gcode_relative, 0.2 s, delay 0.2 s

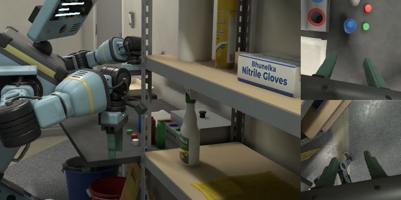R 342 -429 135, 1 0 -100, -42 -91 0, 55. L 525 253 157, 0 -23 -97, -100 0 0, 55. Base. Camera 167 -1705 576, 21 95 -22, 98 -21 1

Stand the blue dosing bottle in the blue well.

M100 (base) 2.8 -17.5 -0.4
